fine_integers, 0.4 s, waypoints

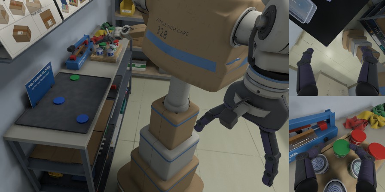R -39 -811 106, 10 -84 -53, -99 -12 0, 68, tips 0 -42 146, 0 42 147. L 348 397 419, 0 0 -100, 0 -100 0, 126, tips 0 75 146, 0 -74 147. Base. Camera 638 462 722, -53 -58 -62, -77 63 6
-3916,-81058,10604,17205,-15241,9504,6751,0,-4235,14598,0,4176,14671,34790,39666,41878,-31412,5,33,12610,0,7453,14603,0,-7405,14655,0,0,0

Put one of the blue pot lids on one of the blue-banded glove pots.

8486,-71317,11204,18879,-13585,10704,6792,0,-4292,14598,0,4103,14653,34839,39761,41841,-31424,4,18,12610,0,7453,14603,0,-7405,14655,7,13,4
